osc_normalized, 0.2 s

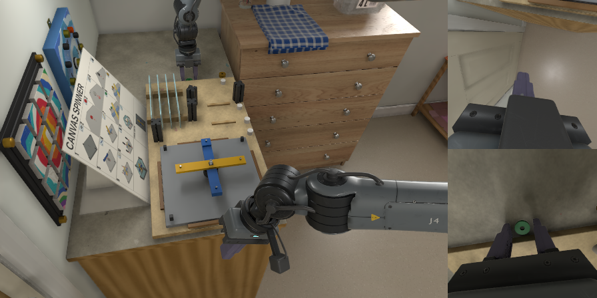R 278 -563 815, 0 0 -100, -100 1 0, 40. L 291 250 965, 37 0 -93, -93 0 -37, 0. Base. Camera 373 506 1572, -16 -65 -74, -98 19 4

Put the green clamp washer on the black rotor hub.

[0.000, 0.000, -0.005, 0.000, 0.000, 0.000, 0.14, 0.000, 0.000, 0.000, 0.000, 0.000, 0.000, 1.00, 0.000, 0.000, 0.000]
